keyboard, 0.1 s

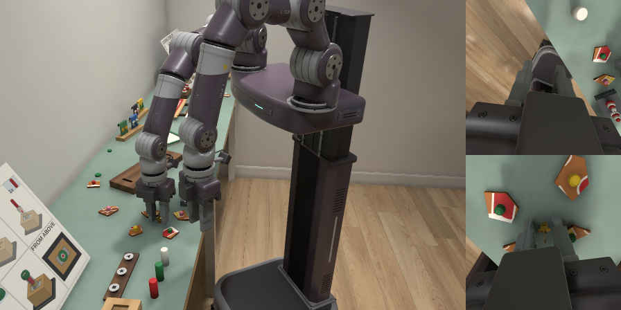R -201 659 888, 1 100 0, -96 0 27, 27. L -70 556 737, -1 100 -1, -65 0 76, 32. Base. Camera 678, 0 46 89, 100 -1 0

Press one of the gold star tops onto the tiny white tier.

-
